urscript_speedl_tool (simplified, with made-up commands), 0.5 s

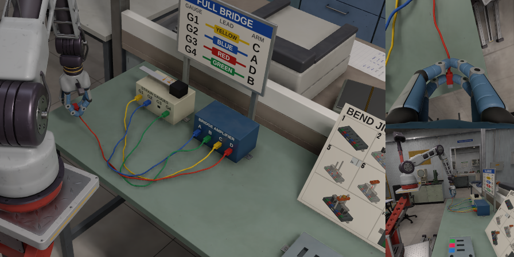R -310 1057 1331, 0 100 0, -89 0 -46, 0, tips 18 -3 146, 18 5 148, -18 11 146, -18 -13 146. Base. Camera 1141, 4 64 77, 100 -6 0

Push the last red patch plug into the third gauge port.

speedl(in_tool([0.049, -0.121, -0.059, 0.00, -0.01, 0.71]), a=5)
rq_move(255)
set_thumb([0.000, 0.000, 0.000])
set_index([0.000, 0.000, 0.000])
set_middle([0.000, 0.000, 0.000])
set_ring([0.000, 0.000, 0.000])
set_base([0.000, 0.000, 0.000])
